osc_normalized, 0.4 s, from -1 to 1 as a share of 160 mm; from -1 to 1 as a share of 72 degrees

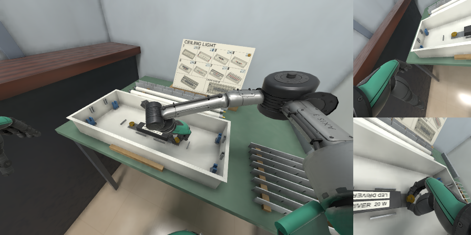R 469 -157 22, 0 0 -100, 32 -95 0, 18, tips 14 32 124, 24 64 125, 5 65 125, -10 43 56, -22 41 51. L 461 285 141, 0 0 -100, -100 0 0, 96, tips 15 12 123, 21 -106 124, 4 -106 125, -13 -107 122, -28 -104 102. Base. Head -19 31. Camera 164 -29 434, 70 -28 -65, -32 -95 6

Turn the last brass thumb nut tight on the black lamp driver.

[0.000, 0.000, 0.007, 0.000, 0.000, 0.000, 0.48, -0.006, -0.048, 0.005, 0.004, 0.038, 0.005, 0.000, 0.038, 0.006, 0.000, -0.004, 0.007, 0.000, 0.000, 0.000, 0.000, 0.000, 0.000, 0.000, 0.000, 0.000, -1.00, 0.000, 0.000, 0.000, 0.000, 0.000, 0.000, 0.000, 0.000, 0.000, 0.000, 0.000, 0.000, 0.000, 0.000, 0.000, 0.000, 0.000, 0.000, 0.000, 0.000]
